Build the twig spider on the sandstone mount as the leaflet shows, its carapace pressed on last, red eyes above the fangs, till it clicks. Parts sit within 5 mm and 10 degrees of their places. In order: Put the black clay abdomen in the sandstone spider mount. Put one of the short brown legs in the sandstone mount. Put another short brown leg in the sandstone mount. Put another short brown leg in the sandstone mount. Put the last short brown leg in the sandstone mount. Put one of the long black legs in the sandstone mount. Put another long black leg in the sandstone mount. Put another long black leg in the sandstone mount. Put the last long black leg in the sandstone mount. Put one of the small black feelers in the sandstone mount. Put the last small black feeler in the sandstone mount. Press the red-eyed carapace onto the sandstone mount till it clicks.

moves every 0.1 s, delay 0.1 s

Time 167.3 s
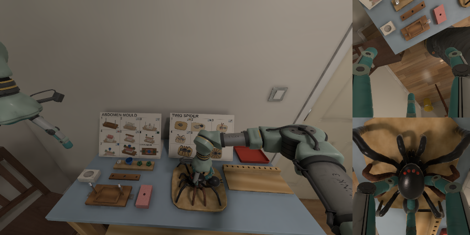C531 R527642341500600500552500585056t500463646i532518646m470517646e589561314 L399561312500600500600500500142t500582647i571459647m429459647e364527256

hold
R501501499i481486492
R501503499
R501506499
R501508498
R501510498
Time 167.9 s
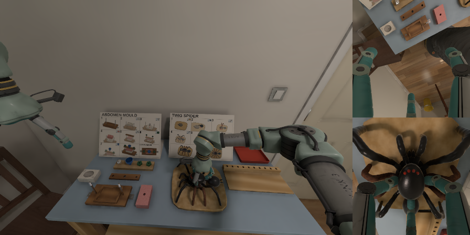C531 R527642341499600500552500585056t500463646i532518646m469517646e589561314 L399561312500600500600500500142t500582647i571459647m429459647e364527256

R501511499
hold
R501509499499500499500i479488493m520489492
R501507498
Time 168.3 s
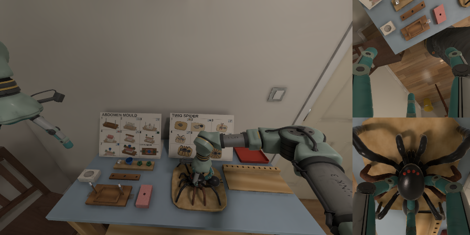C531 R527643342499600500552500585056t500463646i532518646m469517646e589562315 L399561312500600500600500500142t500582647i571459647m429459647e364527257

R501504498
R501500499
R501496499
R501494499
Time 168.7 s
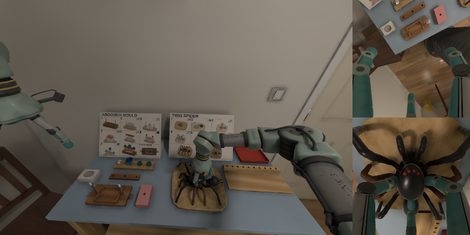C531 R527643341500600499552501585056t500463646i532518646m470518646e589561314 L399561312500600500600500500142t500582647i571459647m429459647e364527257

R501492499
hold
hold
hold
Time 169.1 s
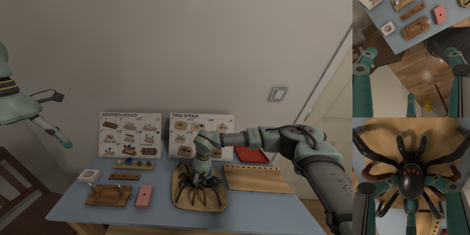C531 R527642340500600499552501585056t500463647i532518646m470518646e589561314 L399561312500600500600500500142t500582647i571459647m429459647e364527256

Rt500509498i489494497m510494497
Rt500500499i499500500m500500499
Rt500499500i501501500m499501500
Rt500498500i503501500m498501500
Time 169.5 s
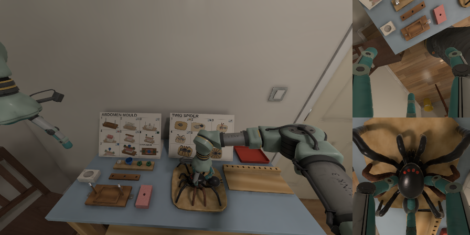C531 R527641341500600500552500585058t500462647i532519646m469518646e589560314 L399561311500600500600500500142t500582647i571459647m429459647e364527255

R501499498t500496500i504502500m496502500
Rm495502500
Rt500498500i502501500m496502500
hold
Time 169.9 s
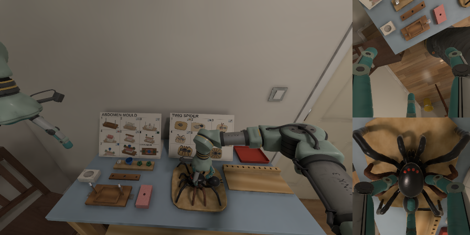C531 R527640341500600500552500585065t500458647i535520646m466520646e589560314 L399561312500600500600500500142t500582647i571459647m429459647e364527256

R501496498m499501501
R501490498
R501478499
R501466499
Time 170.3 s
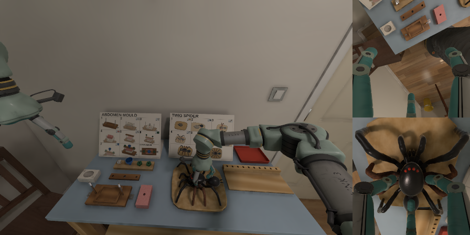C531 R527639341500600500552500585067t500458647i536521646m464521647e589559314 L399561312500600500600500500142t500582647i571459647m429459647e364527256

R501456499
R501450499
R501448499
R501449499
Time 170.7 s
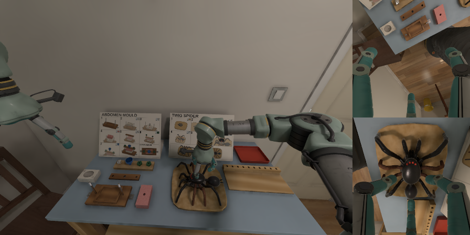C531 R527624341500600500552500585067t500458647i536521646m464521647e590550313 L399561312500600500600500500142t500582647i571459647m429459647e364527256

R501456499
R501466499
R501479499
R501489499
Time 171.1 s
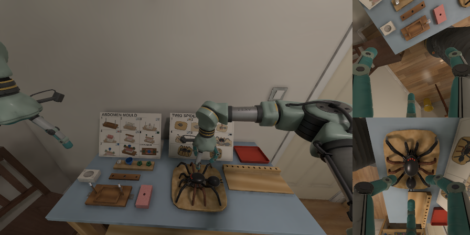C531 R527610341500600500552500585067t500458647i536521646m464521647e590541311 L399561312500600500600500500142t500582647i571459647m429459647e364527256

hold
hold
hold
hold
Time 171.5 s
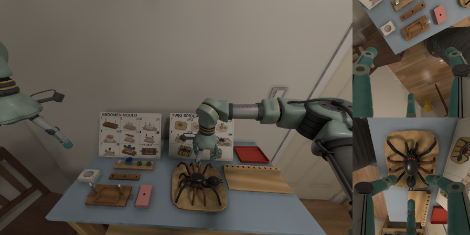C531 R527608341500600499552500585067t500458647i536521646m464521647e590539310 L399561312500600500600500500142t500582647i571459647m429459647e364527256

hold
hold
hold
hold
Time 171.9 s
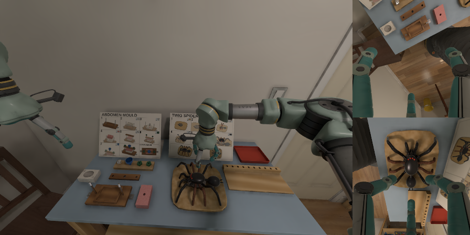C531 R527608341500600499552500585067t500458647i536521646m464521647e590539310 L399561312500600500600500500142t500582647i571459647m429459647e364527256

hold
hold
hold
hold
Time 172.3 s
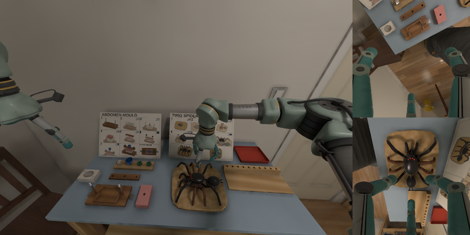C531 R527608341500600499552500585067t500458647i536521646m464521647e590539310 L399561312500600500600500500142t500582647i571459647m429459647e364527256

done
